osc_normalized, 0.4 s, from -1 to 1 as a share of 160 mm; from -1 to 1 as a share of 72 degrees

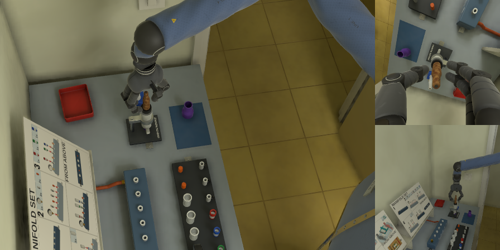R 854 -98 997, 0 0 -100, 56 83 0, 39, tips 0 -31 177, 15 30 178, -15 31 178. Base. Camera 364 720 2558, 19 -45 -87, -88 -47 5

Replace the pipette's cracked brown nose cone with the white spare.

[0.000, -0.009, -0.214, 0.000, 0.000, 0.000, 0.69, 0.000, 0.030, 0.000, 0.000, -0.029, 0.000, 0.000, -0.023, 0.000, 0.000, 0.000, 0.000]
